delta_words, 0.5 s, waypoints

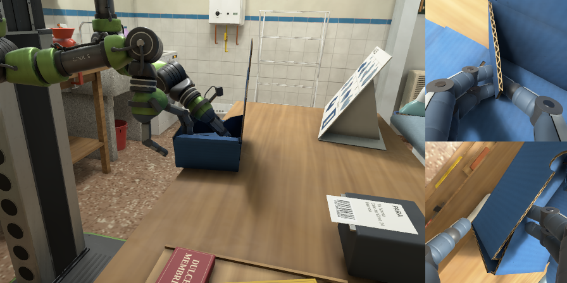R -88 287 723, 48 85 19, 67 -50 55, 63, tips 0 -39 145, 12 40 146, -12 42 146. L 49 321 873, 65 72 25, 33 3 -94, 0, tips 0 6 145, 12 -10 145, -12 -6 145. Base. Camera 1206, 1 37 93, 100 -3 0

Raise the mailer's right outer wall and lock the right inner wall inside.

R right 6 up 4 near 12 tipnear 9 ccw 11 tipleft 7 close 14t500498500i500498500m500492500 L left 1 down 15 away 3 tipleft 1t500477487i500520492m500517492 B500500500
